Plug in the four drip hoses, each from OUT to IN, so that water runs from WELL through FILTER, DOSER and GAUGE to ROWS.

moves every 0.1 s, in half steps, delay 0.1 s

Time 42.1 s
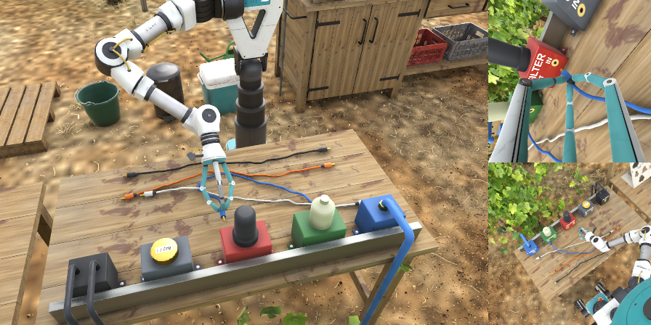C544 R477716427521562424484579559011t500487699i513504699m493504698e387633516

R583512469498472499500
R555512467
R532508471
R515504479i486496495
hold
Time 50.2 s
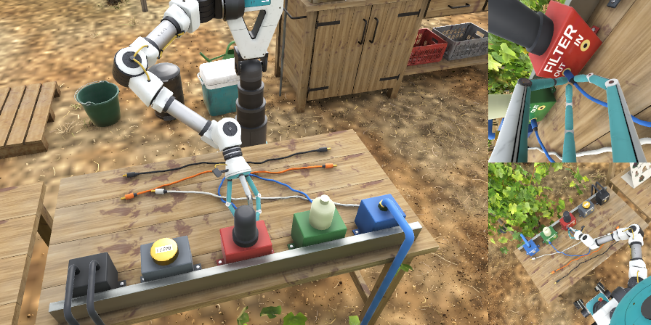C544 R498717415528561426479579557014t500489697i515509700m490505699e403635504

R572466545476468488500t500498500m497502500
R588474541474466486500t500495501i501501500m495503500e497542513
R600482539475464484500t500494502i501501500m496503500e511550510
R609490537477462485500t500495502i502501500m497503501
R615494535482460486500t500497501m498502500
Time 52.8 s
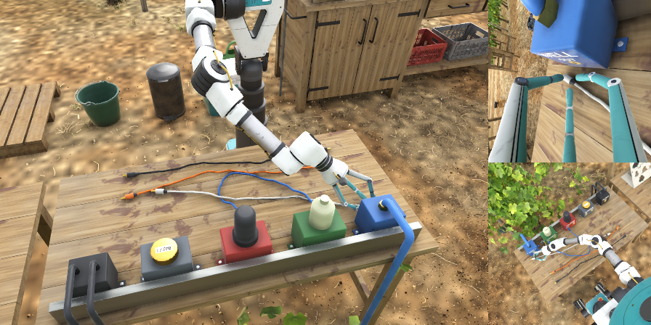C544 R592722438573567484435575515030t500479699i518511700m482511699e467638492

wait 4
R501500502
hold
hold
hold
R508510508499502502500t500502500i497498500m502499500
R515524510499506502500t500503499i496497499m504498499
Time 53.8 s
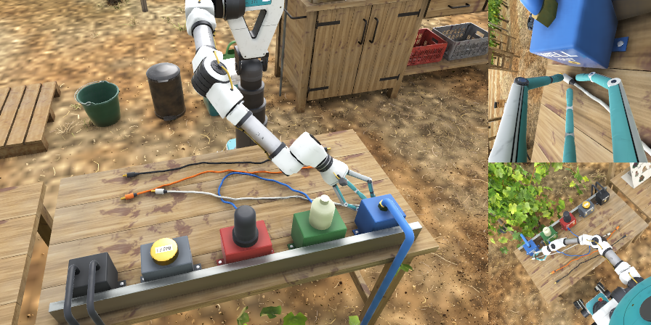C544 R592723438573567484435575515030t500479699i518511700m482511699e467639492

R519532509t500507498i490494497m509495497
R516530506t500501500i499499500m501500500
R509524504t500503500i496498499m503498500
R505516503t500498502i505503502m496502502
hold
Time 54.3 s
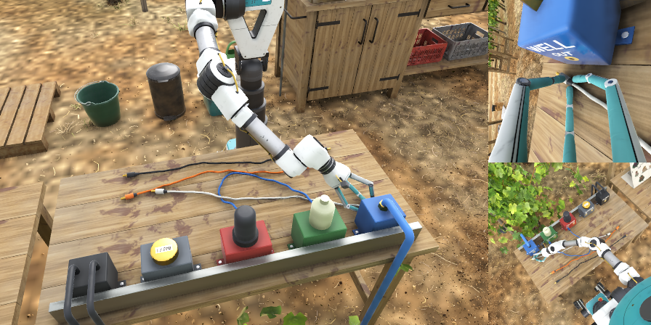C544 R594728439572567481435574516017t500483699i512506698m488506698e471642494

Ri506505502m495505502
hold
Rt500501499i501503502m499503502
Ri498501502m502501502
Rt500501500
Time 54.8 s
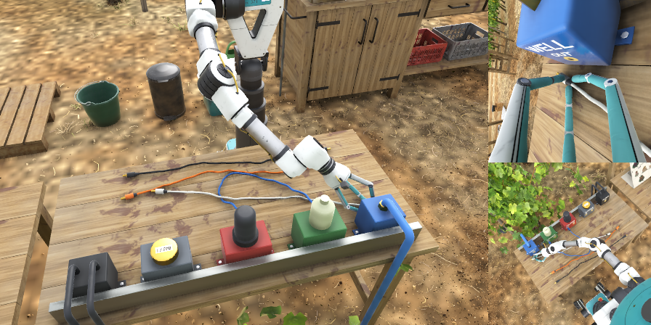C544 R594729439572567481435574516017t500482700i512505698m488505698e471643494

Rt500500501i497500501m504501501
Rt500501499i499502500m501502500
Rt500506498i494499498m506500498
Rt500510497i490497497m510498497
Ri490498497
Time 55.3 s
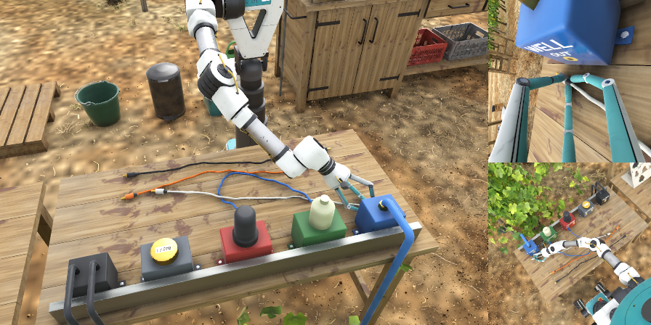C544 R594729439572567481435574516014t500482699i510503699m489503698e472643494

Ri490497497m510497497
hold
hold
R501500504
R501494504
R501476504
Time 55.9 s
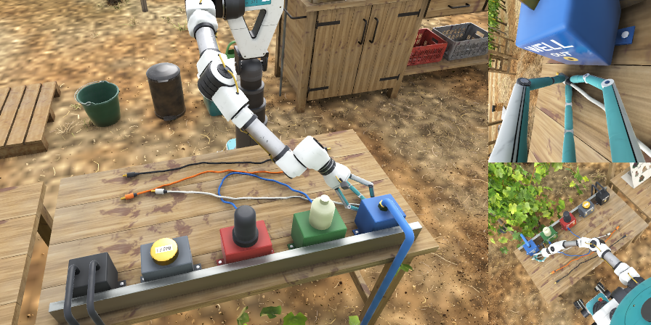C544 R595729439572567481435574516012t500483699i509503699m490503699e472643494

R501462504
R501462502
R499474502t500506498i489495496m511495496
hold
R501494502
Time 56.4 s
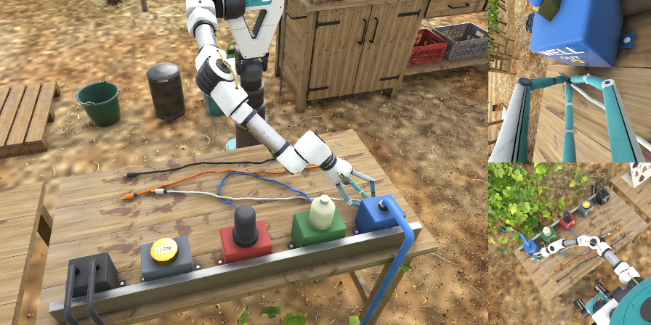C544 R594724439572567481435574516011t500486698i509504699m490504699e470638493

hold
hold
R497488519499506498500
R493480535498512492500
R488476549494522485500
R485478554492530479500
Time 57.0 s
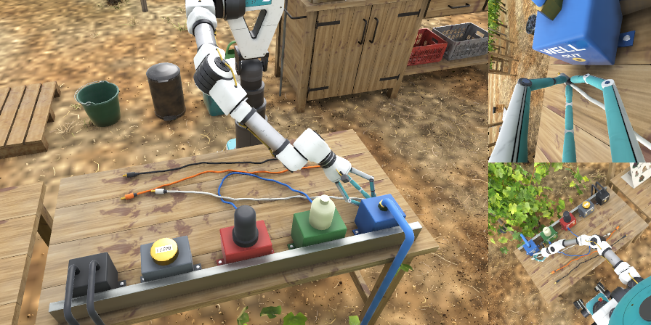C544 R594722441572566479436575518010t500486698i509504699m490504699e468635492

R487482551491534473500
R487484545488536472500
R490488538486538473500e482532503
R490490534484538473500e482564509
R491496529484540477500e484594517
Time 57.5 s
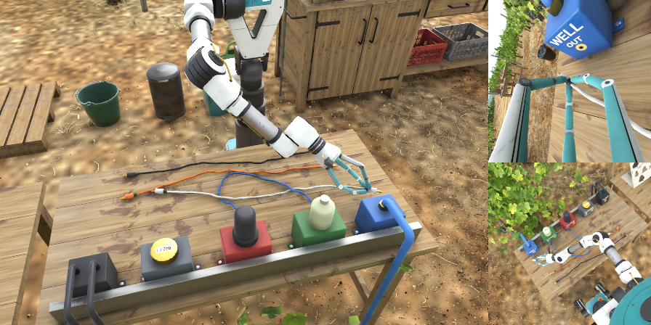C544 R592718449575551458455586525010t500486698i509504699m490504699e463630490

R492496525482544480500e492606525
R494496522486546485500e514596527
R494496518489548489500e536576528
R497496513495550495500
R501498510500550500500
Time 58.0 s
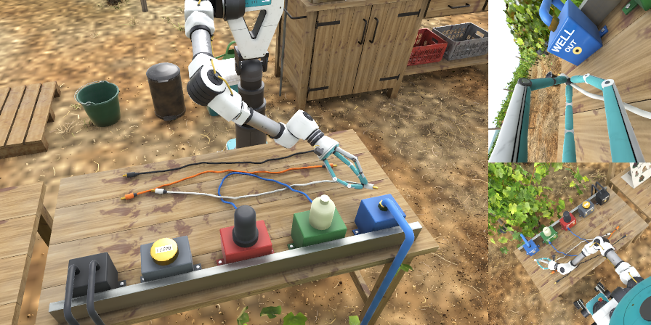C544 R589716452564536432475593526010t500487698i509504699m490504699e464648494

R502498506505548505500
R502498501513548509500
R503498497519546509500
R506498492523544510500
R507500486525542510500
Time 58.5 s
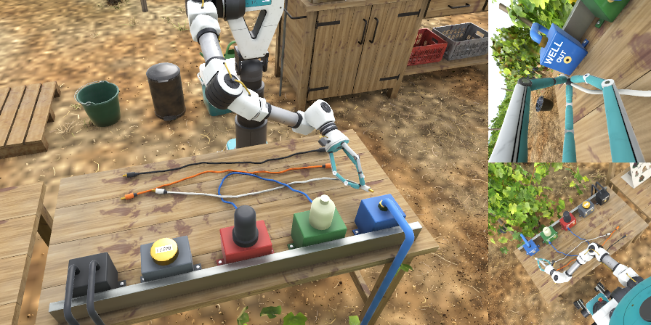C544 R587716451537541417484591538010t500487698i510504699m490505699e477654500

R507502481527540509500
R509502479524534506500
R510504477520528505500
R510504475515520502500
R507504473511510501500
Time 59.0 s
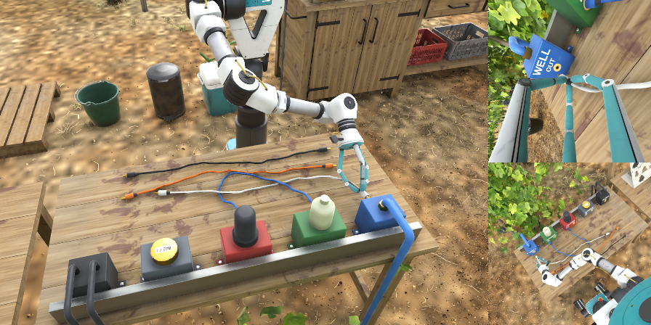C544 R587718447512557419492582557010t500487698i510504699m490505699e490654505

R505502480
hold
hold
hold
hold
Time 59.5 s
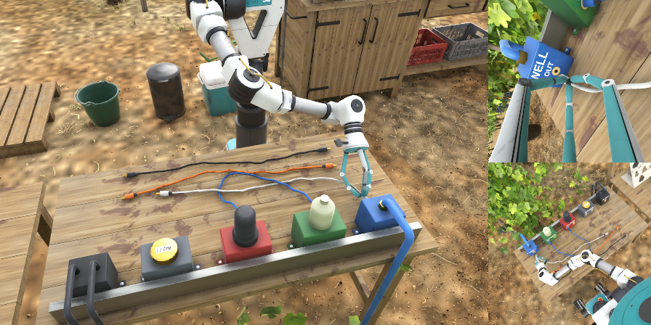C544 R588720443508561421494579561010t500487698i510504699m490505699e493654506

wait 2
R503498497500508500500
R505498495500514500500
R508496492498520501500
R508496492498520501500
hold
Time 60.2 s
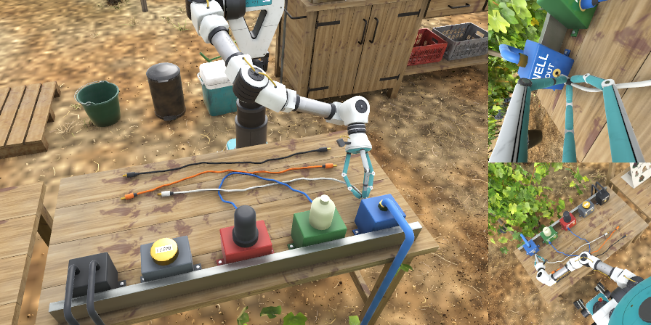C544 R588719442503561421498579561010t500487698i510504699m490505699e497654508

hold
hold
hold
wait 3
R500498500
hold
